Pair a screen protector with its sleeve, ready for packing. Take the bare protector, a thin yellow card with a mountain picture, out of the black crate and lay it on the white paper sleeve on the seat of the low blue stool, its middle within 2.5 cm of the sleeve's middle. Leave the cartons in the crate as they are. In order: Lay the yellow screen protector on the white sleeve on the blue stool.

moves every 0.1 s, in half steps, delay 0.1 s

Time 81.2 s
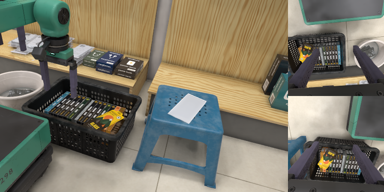C533 R450603399500600500404500528080e410538338 L401585433500600500404500528080e329531449

hold
R497498508504500501500 L493496503
R496498519509502501500 L484492506
R494500537517502504500 L468486511
R491500557524502507500 L454478517
R489498568529504508500 L443472521
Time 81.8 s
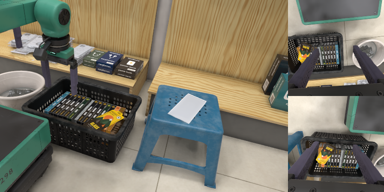C533 R449604405497600509404495529080e409538339 L396583435500600500404500528080e325530450

R488496570529504508500 L437470524
R488496570529504508500 L437472524
R489496571531504507500 L441474522
R490496559527502507500 L453478518
R493496541518502505500 L466484513
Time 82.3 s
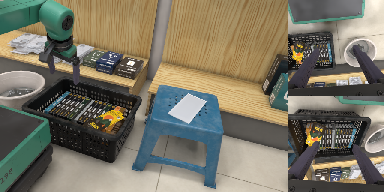C533 R446603423491594533406481529080e408541344 L381576440501600500404501528080e308524450

R498496523510502502500 L481490506
R499498509
R499500502503500500500
L500500500
hold
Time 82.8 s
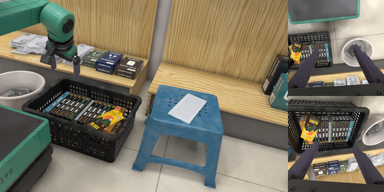C533 R445603429490590542407476528080e408542345 L377574442500600500404500528080e303522449

Re510500492
Re531496480
Re545494471
Re551490470
R499498502502500501500e550490474 L498498499
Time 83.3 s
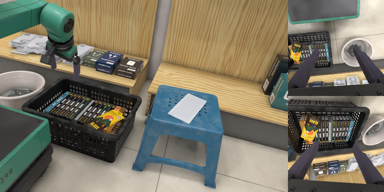C533 R445603429490590542407476528080e413541341 L377574442500600500404500528080e303522449

R496496517509502504500e526494487
R493492534518504505500e506500499
R489488554527508507500e500504503
R488484565533510509500
R488478565535510510500
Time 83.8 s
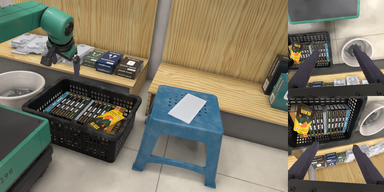C533 R443601438488582556410468528080e420540339 L377574442500600500404500528080e303522449

R490476564534512511500
R492472560534514511500
R494472557532514513500
R496470554532514513500
R499468550531514512500
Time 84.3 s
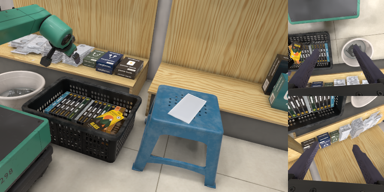C533 R441595455488560579417450525080e416542342 L377574442500600500404500528080e303522449

R501466547530516514500
R502466546530518516500
R503466541530518516500
R506466536528518515500
R510466534526518516500
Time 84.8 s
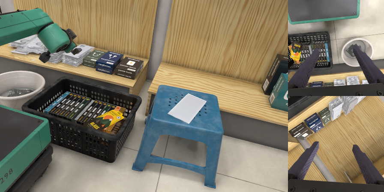C533 R442586468496534594430432521080e415544346 L377574442500600500404500528080e303522449

R513468531525520517500
R513470526525520517500
R516470523525522517500
R518472520525522517500
R522474518523522519500
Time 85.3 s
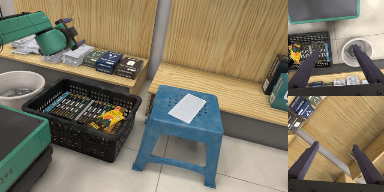C533 R446578476511512599446417516080e417546349 L377574442500600500404500528080e303522449

R522480513521522519500e552504510
R524482512521524519500e538504515
R524486507519524521500
R524488504518524520500
R526490501516526519500
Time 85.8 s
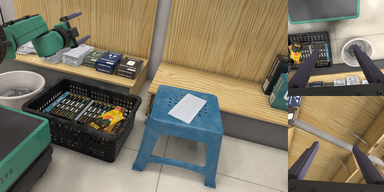C533 R451574479530498595463407509080e428548353 L377574442500600500404500528080e303522449

R527494500515526520500
R525500496514526522500
R523502494514528522500
R525506493512528521500
R524510490512528521500
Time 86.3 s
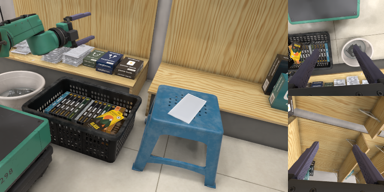C533 R459573479553493584484401502080e421550359 L377574442500600500404500528080e303522449

R522514486509528521500
R519518484508528523500
R518522481507528522500e480502525
R517524480504530522500e483500525
R512526479504530522500e482500526
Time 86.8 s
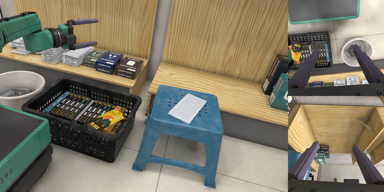C533 R465578475576501565506400494080e414550366 L377574442500600500404500528080e303522449

R507528476504530522500e487500525
R504530473501530523500e493500524
R504532471499530522500e500500524
R499532470498530520500e507502525
R496532468495530521500e512502525
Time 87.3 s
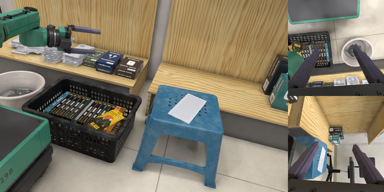C533 R467587468590517541524404488080e412550373 L377574442500600500404500528080e303522449

R493534465495530521500e512502525
R488534465493530520500e509502526
R485530462492530519500e500500527
R480528462489530519500e502498528
R477528459489530519500e508498530
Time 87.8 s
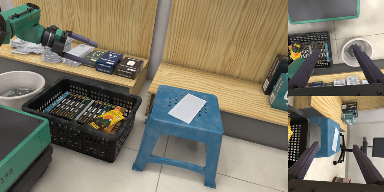C533 R464595459593534516536408486080e414551379 L377574442500600500404500528080e303522449

R474524457487530518500e513498531
R469520456486530517500e508496530
R470516459484530516500e504496530
R474512464486524512500e504496525
R481506475490518510500e500496517
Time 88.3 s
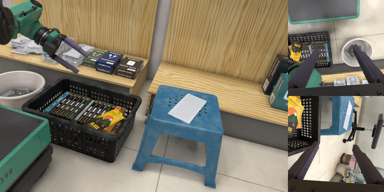C533 R456602447585549483547413486080e416550387 L377574442500600500404500528080e303522449

R489502488e499496509
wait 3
R501498498
hold
R501504498e499506502 L501504498e499500504
R500514500e500514503 L500514500e499510504
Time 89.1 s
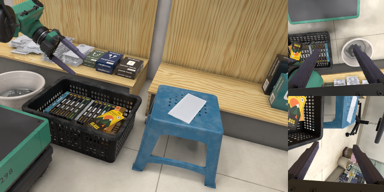C533 R454603445583552477549414486080e416549388 L377574442500600500404500528080e303522449

R500524500e500526503 L500524500e499524502
R500532500e499536502 L501532498e500536500
R501540498e499540502 L501540498e500542500
R501548498e499540504 L500548500e500544497
R500548500e499538504 L500548500e498542499
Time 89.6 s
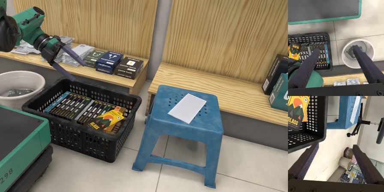C533 R454609445583551477549414486080e416557389 L377581442500600500404500528080e303529450

R500544500500500500500e499540504 L500544497e498540499
R500540500e500540503 L500540497e500540500
R500536500e500540500 L500536500e500540500
R498538499e500540500 L500536500e500540500
R500538497e500540500 L500538497e500540500
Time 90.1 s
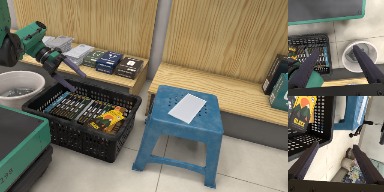C533 R454623445583551477549414486080e416568389 L377594443500600500404500528080e303540449

R501538498e500540500 L500540497e500540500
R500538500e500540500 L500538500e500540500
R500540500e500540503 L500538500e500540500
R500538500e500540500 L500538500e500538500
R500538500e500540500 L501538498e500540500
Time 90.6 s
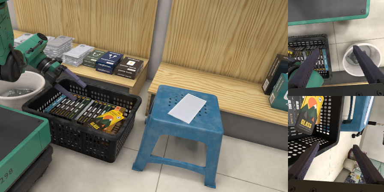C533 R454634445583551476549414486080e416579389 L377605442500600500404500528080e303551449

R500538500e500540500 L500540500e500540500
R500536500e500540500 L500536500e500540500
R500538500e500540500 L500538500e500540500
R501538498e500540500 L500538497e500540500
R501538498e500540500 L501538498e500538500
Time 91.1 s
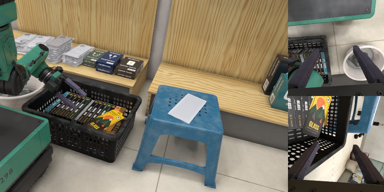C533 R454645445583551477549414486080e416590389 L377616443500600500404500528080e303562449

R500538500e502540501 L500538500e500538500
R500540500e502540501 L500538500e500540500
R500536500e500540500 L500536500e500540500
R500530500e500540497 L501530498e500538503
R498522499e501536496 L500522497e500530503
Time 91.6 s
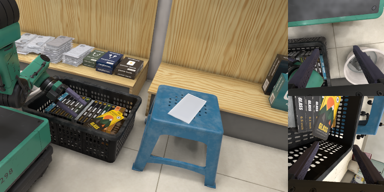C533 R454656445583551477549414486080e416601389 L377627443500600500404500528080e303573449

Re500520497 L500510500e500518503
R500502500
hold
hold
hold
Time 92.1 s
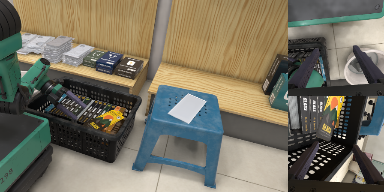C533 R454659445583551477549414486080e416605389 L377630443500600500404500528080e303577450

R501510498
R503522500e510500510
R508534499e514498515
R518542495
R529538494499500494500
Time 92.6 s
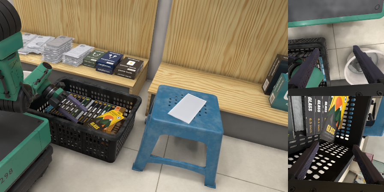C533 R455664444583551476549414486080e417605391 L377630443500600500404500528080e303577450

R537530492498500489500
R540522492496500488500
R542516488495500487500
R538510488496498488500
R531508490498498489500
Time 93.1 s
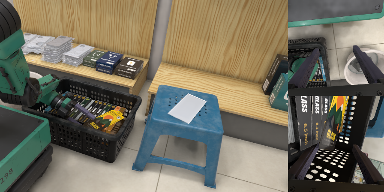C533 R466671442588541474539409489080e421603397 L377630443500600500404500528080e303577450

R521506495499500492500
R512504496
hold
R501500498500500500500
hold
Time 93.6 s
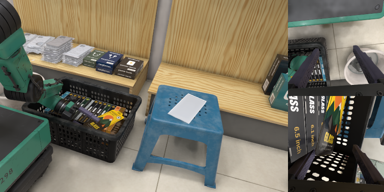C533 R470673441590536474535407490080e422602400 L377630443500600500404500528080e303577450

hold
R499496502500500500497
R499494502
R499492502500500500497
R499492502
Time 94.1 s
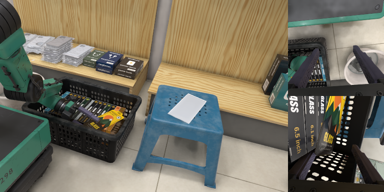C533 R470672441590536474535407490074e422602400 L377630443500600500404500528080e303577450

R499490502501500498497
R497490500
R498490499500500500497
R500490500
R500492500500500500497
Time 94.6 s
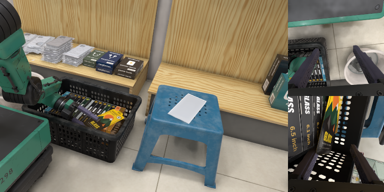C533 R469670441590536474534407490068e422603398 L377630443500600500404500528080e303577450

R500492500
R500494500500500500497
R500494500
R500494500500500500497
R501494498
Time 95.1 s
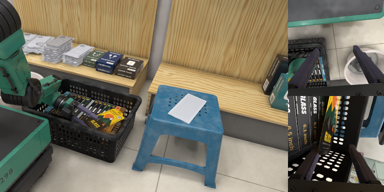C533 R469668441590536474535407490059e422603397 L377630443500600500404500528080e303577450

R501492498500500500497
R501488498
R500482500501500498497
R503476500e509506484
R504472498500500500497
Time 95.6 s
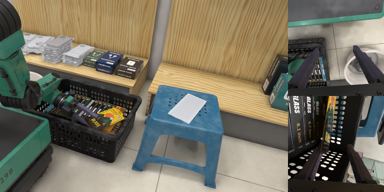C533 R469666441590536474534407490053e422604394 L377630443500600500404500528080e303577450

R504472498
R501482498500500500497
hold
R500498500500500500497
hold
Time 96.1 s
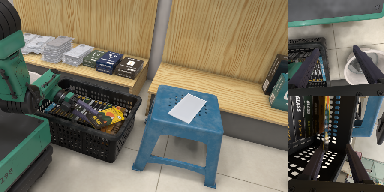C533 R470661441590536475535407490044e423606390 L377630443500600500404500528080e303577450

R501500498500500500497
hold
R500498500500500500497
hold
R500498500500500500497
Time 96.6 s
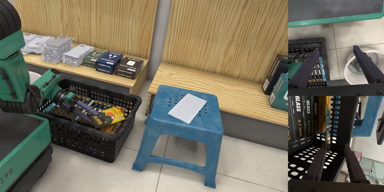C533 R470661441590536475535407490038e423606390 L377630443500600500404500528080e303577450

hold
R498500499500500500497
hold
R500498500500500500497
hold
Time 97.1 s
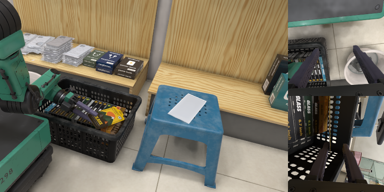C533 R470661441590536474535407490029e423606390 L377630443500600500404500528080e303577450

R500498500501500498497
hold
R500500500500500500497
hold
R500498500500500500497
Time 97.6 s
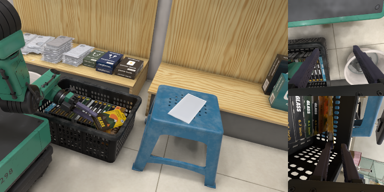C533 R470661441590536474534407490023e423606390 L377630443500600500404500528080e303577450

hold
R500498500500500500497
hold
R500500500500500500497
hold
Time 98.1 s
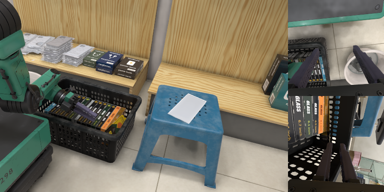C533 R470661441590535474534407490014e423606391 L377630443500600500404500528080e303577450

R501498498502500501497
hold
R498500499500500500497
R498500499
R500498500500500500497
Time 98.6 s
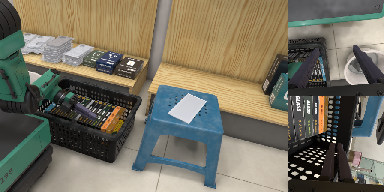C533 R470661441590536475535407490006e423606390 L377630443500600500404500528080e303577450

hold
R501500498500500500527
R505506496501500506500
R511514495504502512500
R519526491508502520500
